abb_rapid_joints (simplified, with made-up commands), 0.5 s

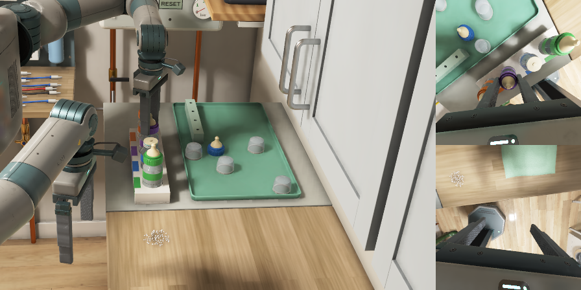R joints 92 63 -80 144 101 -96 82, 375 -281 183, 0 0 -100, 0 -100 0, 128. L joints 86 67 -87 140 -92 90 -119, 401 309 116, 0 0 -100, -21 -98 0, 49. Torso joints 770. Base. Camera 716 -1343 1052, -6 86 -51, 99 12 8
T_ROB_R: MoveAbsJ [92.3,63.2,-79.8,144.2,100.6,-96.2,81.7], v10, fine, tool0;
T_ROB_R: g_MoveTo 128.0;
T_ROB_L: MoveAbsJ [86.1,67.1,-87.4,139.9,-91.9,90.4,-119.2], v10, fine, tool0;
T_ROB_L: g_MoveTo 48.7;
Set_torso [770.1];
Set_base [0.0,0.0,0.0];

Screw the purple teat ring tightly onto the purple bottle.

T_ROB_R: MoveAbsJ [92.2,63.1,-79.9,144.2,100.4,-96.2,81.7], v10, fine, tool0;
T_ROB_L: MoveAbsJ [85.8,67.0,-87.7,139.6,-92.3,90.2,-158.1], v10, fine, tool0;
T_ROB_L: g_MoveTo 38.9;
Set_torso [771.4];
Set_base [-0.1,-0.2,0.0];
